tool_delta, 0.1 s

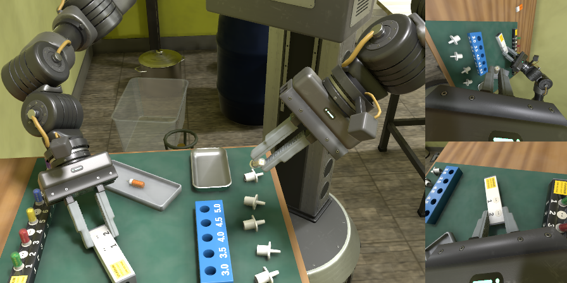R -179 544 528, 39 67 -63, -85 0 -53, 30. L 67 388 519, -73 69 -6, -67 -69 27, 11. Camera 563, -1 57 82, 100 1 0

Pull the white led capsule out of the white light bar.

R499500501500500500470 L499496495500499480490
